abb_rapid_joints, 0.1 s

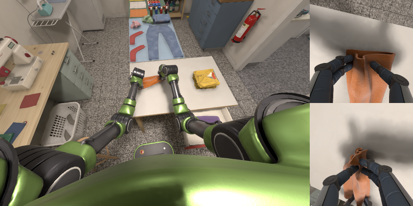R joints -4 19 89 12 -55 166, 695 -157 882, 23 7 -97, -93 -26 -24, 0, tips 0 -13 146, 12 3 146, -12 4 147. L joints -21 28 72 -19 -61 -152, 681 31 842, 4 0 -100, 100 7 4, 40, tips 0 29 145, 12 -28 146, -12 -28 147. Torso joints 613. Base. Head -9 63. Camera 97 -10 1598, 45 -7 -89, -15 -99 0
T_ROB_R: MoveAbsJ [-3.6,19.0,89.1,12.0,-55.2,165.8], vmax, fine, tool0;
T_ROB_R: g_MoveTo 0.2;
T_ROB_R: Set_thumb [0.0,-13.4,145.6];
T_ROB_R: Set_index [11.5,3.2,146.5];
T_ROB_R: Set_middle [-11.5,4.5,147.1];
T_ROB_L: MoveAbsJ [-20.6,28.0,71.9,-18.6,-61.3,-152.2], vmax, fine, tool0;
T_ROB_L: g_MoveTo 39.5;
T_ROB_L: Set_thumb [0.0,28.8,145.4];
T_ROB_L: Set_index [11.5,-27.8,145.9];
T_ROB_L: Set_middle [-11.5,-28.0,146.7];
Set_torso [613.0];
Set_base [0.0,0.0,0.0];
Set_head [-8.7,63.0];

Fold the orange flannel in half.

T_ROB_R: g_MoveTo 0.0;
T_ROB_R: Set_thumb [0.0,15.8,128.8];
T_ROB_R: Set_index [11.5,-17.6,134.7];
T_ROB_R: Set_middle [-11.5,-17.9,134.1];
T_ROB_L: MoveAbsJ [-20.5,28.2,71.6,-18.6,-61.2,-152.2], vmax, fine, tool0;
T_ROB_L: g_MoveTo 38.4;
T_ROB_L: Set_thumb [0.0,27.9,145.4];
T_ROB_L: Set_index [11.5,-28.2,146.5];
T_ROB_L: Set_middle [-11.5,-27.0,146.7];
Set_base [0.0,-0.2,0.0];
